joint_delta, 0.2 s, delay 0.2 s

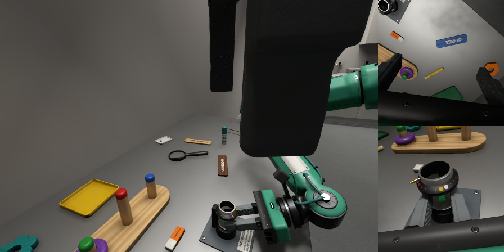R joints 68 38 -115 127 -18 -99 -68, 529 -157 44, 95 -11 -29, -11 -99 0, 26. L joints 121 22 -96 86 -62 97 -116, 575 56 400, 0 0 -100, 0 100 0, 110. Torso joints 651. Base. Camera 599 165 416, 5 -94 -35, -100 -4 -5

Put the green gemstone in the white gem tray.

R500501500499499503502481 L500500500499500500499500 B500500500
